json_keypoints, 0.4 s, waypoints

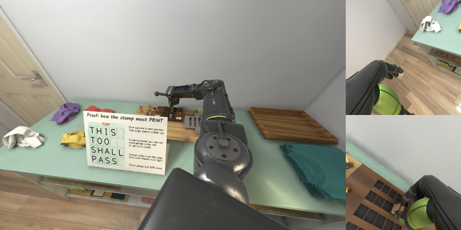R 433 -708 69, -1 0 -100, 36 -93 -1, 4, tips 15 33 124, 16 59 125, 7 45 63, -10 43 55, -22 42 51. L 525 267 374, 0 0 -100, -100 0 0, 96, tips 15 12 123, 21 -106 124, 4 -106 125, -13 -107 122, -28 -104 102. Base. Head -60 40. Camera 65 -76 617, 38 -66 -65, -87 -50 0
{"right": {"points": [433.8, -708.2, 188.8, 428.4, -696.6, 68.9, 436.9, -718.9, 68.7], "thumb": [15.2, 33.3, 124.3], "index": [15.6, 59.4, 125.4], "middle": [6.9, 45.0, 62.8], "ring": [-10.1, 43.3, 55.5], "little": [-21.8, 41.8, 50.6]}, "left": {"points": [525.4, 267.2, 494.2, 467.1, 267.2, 374.3, 583.1, 267.1, 374.0], "thumb": [15.1, 12.0, 123.1], "index": [21.1, -105.7, 124.2], "middle": [4.0, -106.2, 125.3], "ring": [-12.5, -106.9, 121.5], "little": [-28.1, -104.4, 102.2]}, "base": [0.0, 0.0, 0.000], "head": [-1.052, 0.701]}

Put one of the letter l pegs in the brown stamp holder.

{"right": {"points": [434.0, -707.7, 180.9, 429.4, -697.9, 60.9, 436.5, -716.6, 60.8], "thumb": [16.1, 44.2, 121.2], "index": [17.6, 49.4, 122.3], "middle": [6.8, 44.5, 63.0], "ring": [-10.4, 42.7, 55.6], "little": [-21.2, 41.0, 51.3]}, "left": {"points": [525.1, 267.1, 494.3, 466.9, 267.1, 374.4, 582.9, 267.0, 374.2]}, "base": [0.1, 0.1, 0.000], "head": [-1.050, 0.700]}
